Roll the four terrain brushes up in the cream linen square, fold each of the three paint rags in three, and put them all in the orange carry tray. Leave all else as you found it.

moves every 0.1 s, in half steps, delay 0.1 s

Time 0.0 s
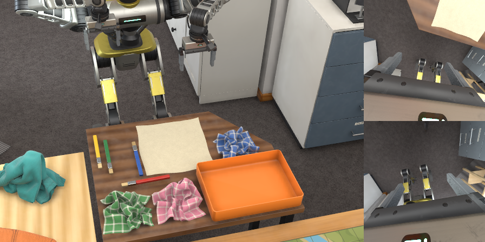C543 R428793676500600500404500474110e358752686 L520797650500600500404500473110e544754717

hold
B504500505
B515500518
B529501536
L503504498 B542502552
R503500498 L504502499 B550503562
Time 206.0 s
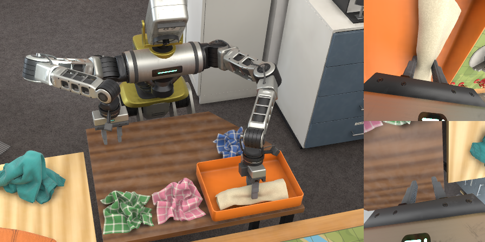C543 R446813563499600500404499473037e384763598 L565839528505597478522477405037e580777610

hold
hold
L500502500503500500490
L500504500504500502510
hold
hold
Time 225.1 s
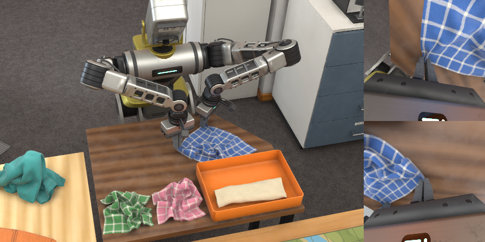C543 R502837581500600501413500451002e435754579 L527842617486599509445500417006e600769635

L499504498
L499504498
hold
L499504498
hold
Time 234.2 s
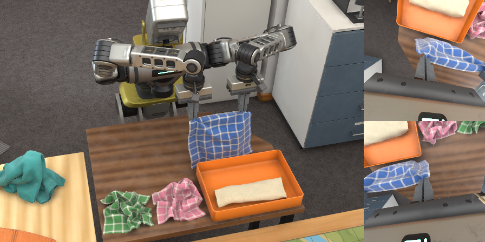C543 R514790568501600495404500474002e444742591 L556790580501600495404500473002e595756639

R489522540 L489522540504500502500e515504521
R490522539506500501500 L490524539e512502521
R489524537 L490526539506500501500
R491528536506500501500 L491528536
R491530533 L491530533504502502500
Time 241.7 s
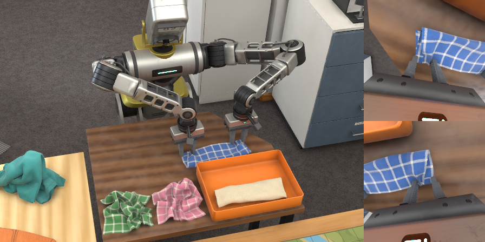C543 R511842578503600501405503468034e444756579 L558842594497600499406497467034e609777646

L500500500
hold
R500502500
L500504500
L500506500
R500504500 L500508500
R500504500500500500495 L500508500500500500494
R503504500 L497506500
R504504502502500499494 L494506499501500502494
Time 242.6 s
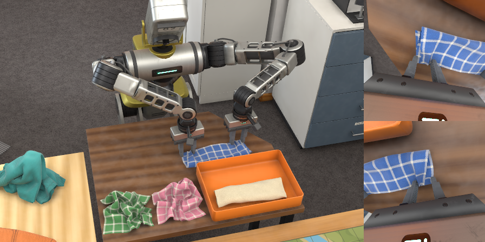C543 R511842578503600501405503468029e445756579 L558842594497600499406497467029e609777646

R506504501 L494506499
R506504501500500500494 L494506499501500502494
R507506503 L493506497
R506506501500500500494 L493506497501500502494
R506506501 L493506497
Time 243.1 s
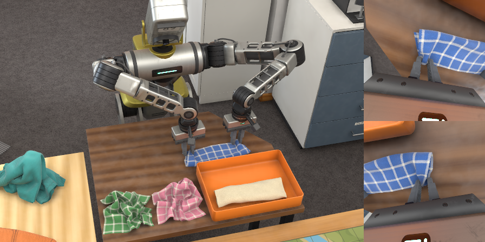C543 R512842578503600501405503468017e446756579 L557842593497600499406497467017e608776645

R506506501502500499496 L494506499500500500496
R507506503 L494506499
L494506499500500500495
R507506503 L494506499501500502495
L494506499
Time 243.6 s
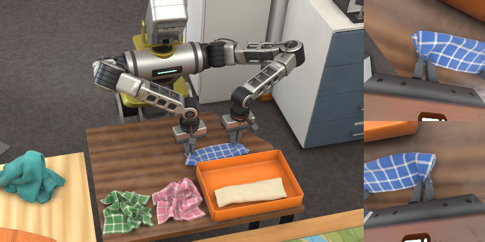C543 R513842579503600501405504468007e447756579 L556842593497600499406497467008e608776644

R504506502 L494506499
hold
R503506500
hold
hold
hold
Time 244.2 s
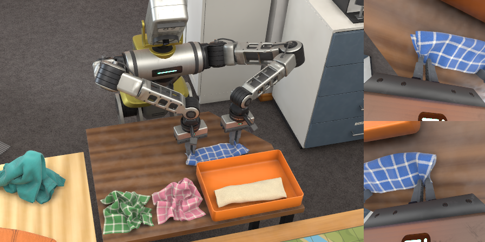C543 R514842579503600501405504468007e447756579 L555842593497600499406497467008e607776643

R501502502 L499502498
R501496502500498500500 L499494498
R502482499 L499482498
R502468499 L499468498
R500460497500500500495 L500460497
R504456495 L501454494498502501500
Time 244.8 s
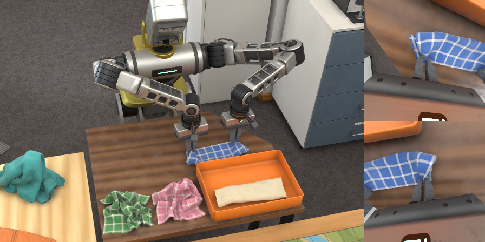C543 R515838579503600501406504467006e446755580 L555837592496600499406496467007e607775644

R508448490 L505448489
R510442486e499482513 L510442483500502500500
R512440482500502500500 L512440479
R515442480 L516442477500502500500e488474496
R517444476500504500500 L519444472500502500500
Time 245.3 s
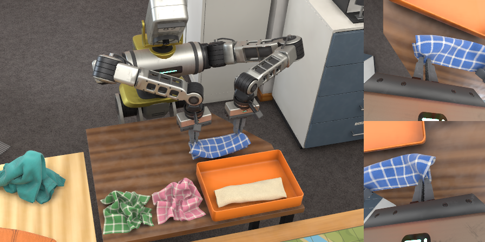C543 R517823575503600501405504468003e445751583 L557822588496600499405496469007e606770644

R520446473 L523448469500504500500
R524450471500504500500 L526450467
R528456470500504500500 L528454463499504498500
R524466476 L524464468
R517478483498502501500 L517478479500502500500
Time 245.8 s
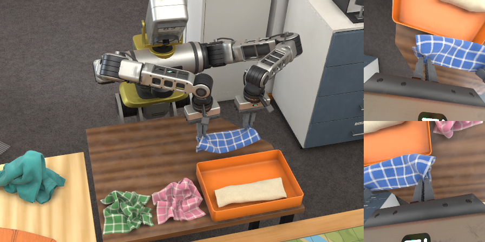C543 R523809568503600502404504471003e451751584 L564809580496600499404496472007e603766642

R509490491 L508490490
L503498498
R499500498
hold
hold
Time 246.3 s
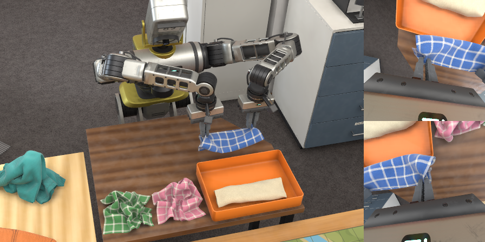C543 R525807566503600501404503472003e454751585 L565807578496600499404496473007e602765640

hold
hold
hold
hold
hold
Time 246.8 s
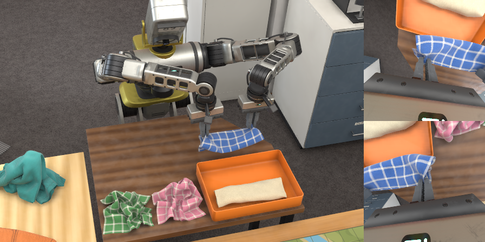C543 R525807566503600501404503472003e454751585 L565807578496600499404496473007e602765640

hold
hold
hold
R506498488496502498500 L508498487496500498500
R514496475489502495500 L518496473489502495500
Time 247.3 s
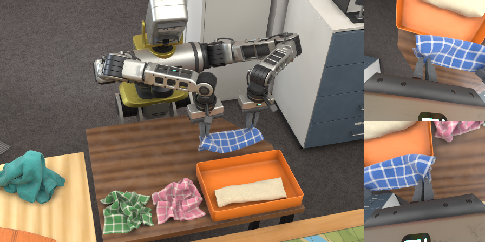C543 R525807566503600500404503472003e454751585 L566807577496600499404496473007e602765640

R523496457482504495500e520496511 L531494454481504494500
R531494444477504494500 L539494441477504494500
R533496440474504494500 L541498437474504494500e500500500
R529502440475502493500 L538502436474502494500e502504499
R528506439475502493500 L534506437475502493500e501510494
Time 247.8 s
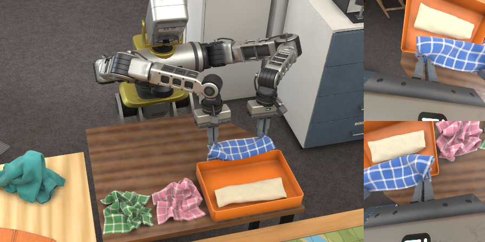C543 R532806553507598482403503474003e459751587 L575806564501598480403496476007e602766640

R528514439475502493500 L533514435477502494500
R526526440477502494500 L531526437478502496500
R524534444479502495500 L526534443479502495500
R518538460485502496500 L520538459485500496500
R511540478 L513538476492500499500
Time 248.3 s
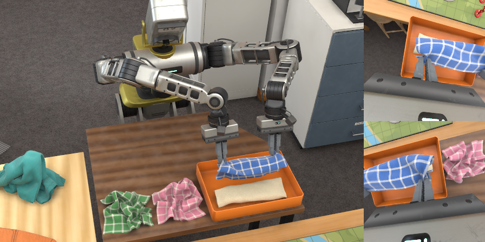C543 R539812537512592462403503475003e465756586 L583812547505592461402497479007e602770637

R503540498500500500500 L505540497500500500500
R498540511508500501500 L498542511508500501500
R495540521514500502500 L495540521512500504500
R493540525518500505500 L494538526517500503500
R494536529519500506500 L494536529520500503500
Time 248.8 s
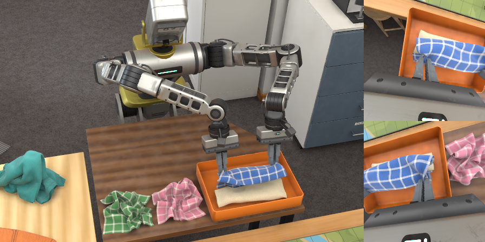C543 R539823539511594467403503476003e467761584 L583823548504594465402496479007e603774636

R494532529521500505500 L492532530521500505500
R494530529522502504500 L495530531523500506500e496502491
R491528529523502506500 L494530529523500506500e495502489
R492528527523500506500 L492528527523500506500e494504487
R494530526522500504500 L494530526523500506500e492506486
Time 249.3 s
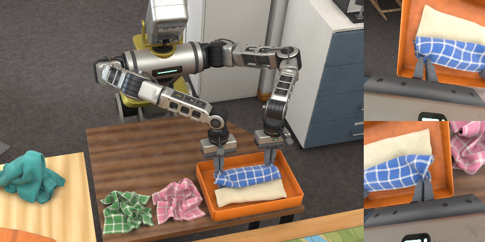C543 R537831546506599487403503477003e467767581 L581831556500599485402496478007e603776634

R494530523521500505500 L496530522520500503500
R495528518516500506500 L495530518517500503500
R499526513510500503500 L494526512
R501524509 L495524506
R503518505 L495518503
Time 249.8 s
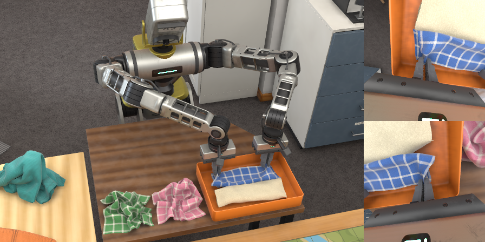C543 R536839551503600501403503477003e469773579 L580839561497600499403497478007e601778631

R503512500 L496510501
R503510500 L497506500
R503508500 L500504500501500502500
hold
L502502499
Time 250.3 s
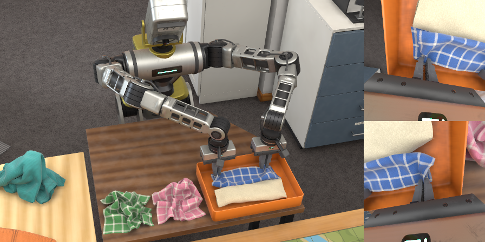C543 R536840552503600501403503477003e469774579 L579841562496600499403496478007e602779631

R503508500500500500510 L502502499500500500506
R499508498500500500507e497496502 L504504499
R493502497499500498504e492490499 L506504501500500500506
R490500497e490492497 L508502501
R493500497500500500509 L508502501500500500507
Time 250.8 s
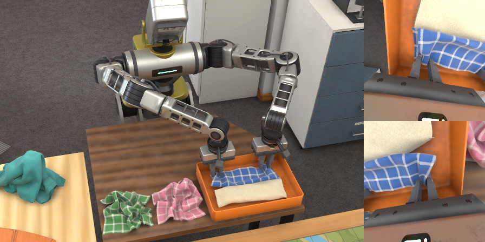C543 R536841552503600501403503477017e469773579 L580841562496600499403496478019e602780631

R493500497 L508502501
R492500499500500500507 L508502501502500499506
R492500499 L507502503
R492500499500500500507 L507502503500500500506
R493500497 L508502501
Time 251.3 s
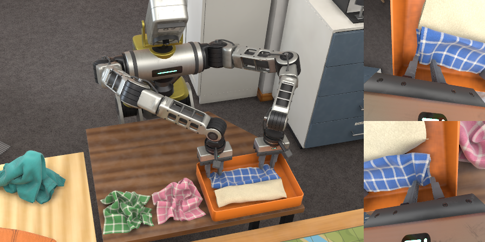C543 R534841551503600501403503477038e467772578 L582841562497600500403497478038e602780631

R493500497 L508500501
hold
hold
hold
R500494500 L500494500
R500484500500500503500 L500484500500500497500
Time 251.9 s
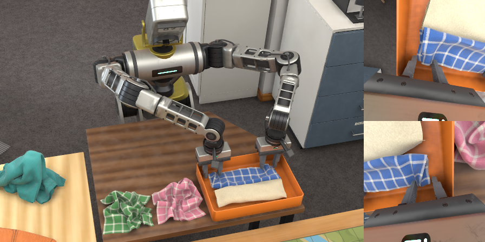C543 R532841551503600501403503477038e465772578 L583841562496600499403496478038e603780632

R499468498499500506500 L499466498501500494500
R500456497499500506500 L498452497
R499444496 L499442496500500497500
R497436492496500501500 L497434492499500498500
R487426485489500498500 L488426486495498496500e484464499
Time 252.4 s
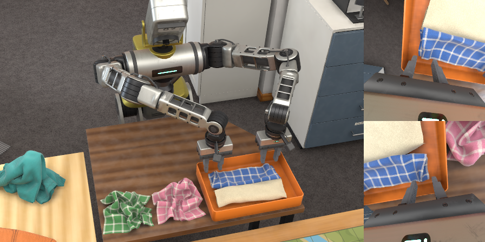C543 R532832550500600500403500477038e467769580 L583832562499600500403499478038e601776632

R479422478482500495497 L480422482490498497500
R479434481484500494500 L479434483492500499500
R485456486488498496500 L485456489494500499500
R493478490 L493478493
R498492497497500500500
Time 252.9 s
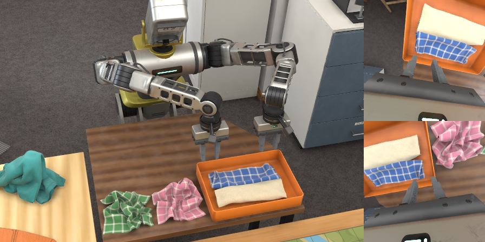C543 R528814546504599488403500476035e461759582 L579814558501600494403500477038e597768630

hold
hold
hold
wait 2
R480502497501500502500e484492499 L488498501500500500497
R457506494504498502500e462486495 L474494498
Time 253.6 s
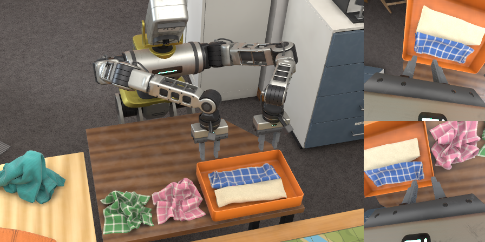C543 R528813545504599486403500476035e460758582 L578813558501600494403500477038e597768630

R426510489506498501500 L454490498
R405514486506496501497 L438490499
R401520484507496503497 L433492498502502499500
R411524484507498503500 L434494500502504499500
R424528485507498503500 L437498500503504500500
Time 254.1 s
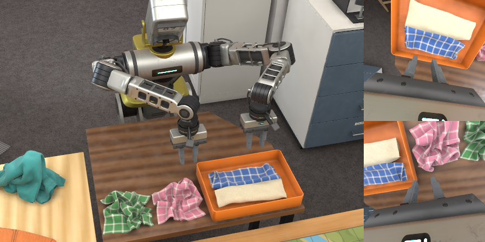C543 R508816542503600491403500474032e442756579 L566811557502600494403500478035e593766627

R432530487507498503500e451508496 L438498502501504502500e473488482
R442536484507500503500 L438502502504506502500e472488481
R452540485507500503500 L438504502504506502500
R460550484507500503500 L437508500506506501500
R466554483 L439510504506508501500
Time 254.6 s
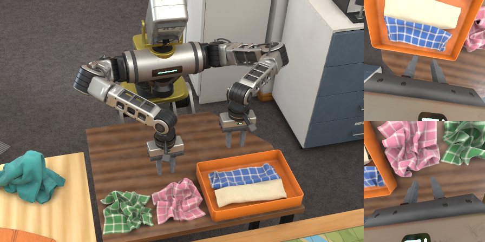C543 R491825538501600497404500473032e429759577 L549811558501600497402500482035e586763621

R477550484503500500500 L451510503504508502500
R488544486503500500500 L463510504504506502500
R497538485 L475510503501504502500
R503532483 L482508503500504500500
R504524485 L488506504
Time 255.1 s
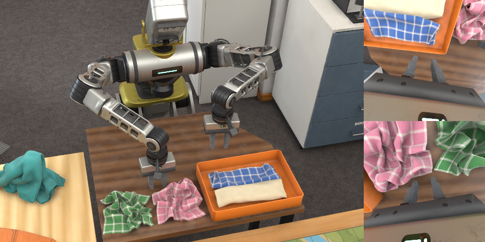C543 R485838534500600500404500473032e427766573 L536814559500600500401500488035e580764616

R504520488 L491504504500502500500
R503512490 L494502502500502500500
R503506493 L497502500500502500500
R500504497
hold
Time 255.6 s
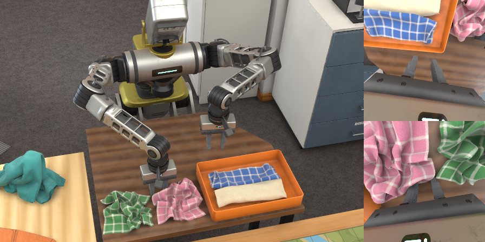C543 R486843531500600500404500473032e430769572 L534815559500600500400500490035e579764615

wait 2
R500504500
hold
R500506500
R500506503
R497506510
R493506517
R490506527
